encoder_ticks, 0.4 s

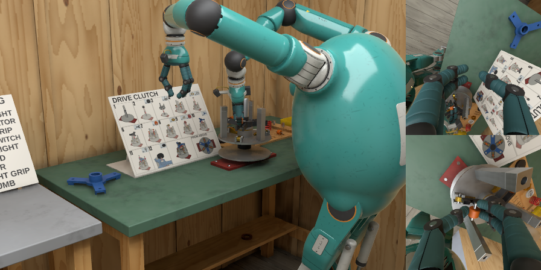R joints 128 13 -106 91 111 -75 143, 376 57 177, 16 -31 -94, 62 -71 34, 14, tips 0 -15 144, 12 15 146, -12 17 146. L joints 128 92 -109 109 -66 86 50, 401 349 314, 1 -1 -100, 97 24 1, 19, tips 0 19 145, 12 -17 147, -12 -17 147. Torso joints 480. Base. Camera -708 1471 604, 64 -72 -26, -75 -66 -1
3499,2193,845,3080,3307,1190,3674,14,0,-15,144,12,15,146,-12,17,146,3503,3095,805,3290,1295,3022,2620,19,0,19,145,12,-17,147,-12,-17,147,480,0,0,2048

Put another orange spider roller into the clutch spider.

3492,2188,839,3085,3295,1203,3687,1,0,-4,139,12,6,142,-12,6,142,3503,3095,805,3290,1294,3022,2620,19,0,19,145,12,-17,147,-12,-18,147,480,0,0,2048
